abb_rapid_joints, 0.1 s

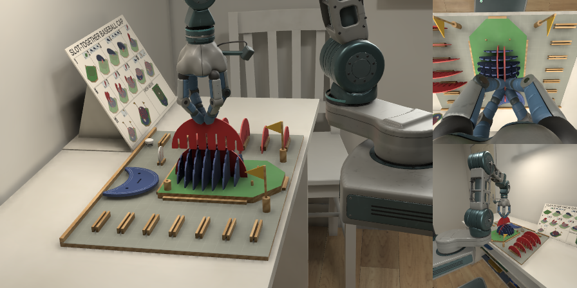R joints 30 -65 3 110 -2 67 -19, 467 108 932, -1 1 -100, 56 83 0, 6, tips 0 -12 157, 12 0 157, 0 13 157, -12 0 157. Torso joints 503. Base. Camera -162 1407 1426, 39 -84 -36, -91 -41 -5
MoveAbsJ [30.3,-65.1,3.0,110.5,-2.1,66.8,-18.9], vmax, fine, tool0;
g_MoveTo 5.9;
Set_thumb [0.0,-12.0,156.6];
Set_index [12.4,0.0,156.9];
Set_middle [0.0,12.9,156.6];
Set_ring [-11.7,0.0,156.9];
Set_torso [503.3];
Set_base [0.0,0.0,0.0];

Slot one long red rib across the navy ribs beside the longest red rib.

MoveAbsJ [30.5,-65.4,3.9,112.0,-2.0,64.4,-19.0], vmax, fine, tool0;
g_MoveTo 0.0;
Set_thumb [0.0,-5.9,153.5];
Set_index [1.5,-1.0,151.0];
Set_middle [0.0,3.1,151.2];
Set_ring [-0.7,-1.0,150.9];
